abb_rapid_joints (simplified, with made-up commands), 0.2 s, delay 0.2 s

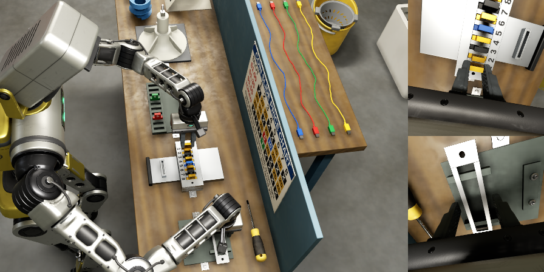R joints 52 42 -55 81 -118 93 -59, 498 -278 852, 0 0 -100, -100 2 0, 55. L joints 57 18 -61 88 -115 95 -32, 453 29 893, -4 -20 -98, -100 2 3, 21. Torso joints 435. Base. Camera 269 -711 2166, 16 51 -85, 98 -18 8
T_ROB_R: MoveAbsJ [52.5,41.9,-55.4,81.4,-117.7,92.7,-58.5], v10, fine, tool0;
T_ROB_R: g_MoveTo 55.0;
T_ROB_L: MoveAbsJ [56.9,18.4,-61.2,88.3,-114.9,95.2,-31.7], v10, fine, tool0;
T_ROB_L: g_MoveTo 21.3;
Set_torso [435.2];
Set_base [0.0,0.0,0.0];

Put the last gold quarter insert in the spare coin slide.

T_ROB_R: MoveAbsJ [52.3,41.8,-55.4,81.4,-117.9,92.5,-58.4], v10, fine, tool0;
T_ROB_L: MoveAbsJ [52.3,22.7,-59.2,91.8,-114.7,88.2,-34.6], v100, fine, tool0;
T_ROB_L: g_MoveTo 0.3;
Set_base [-0.1,-0.1,0.0];
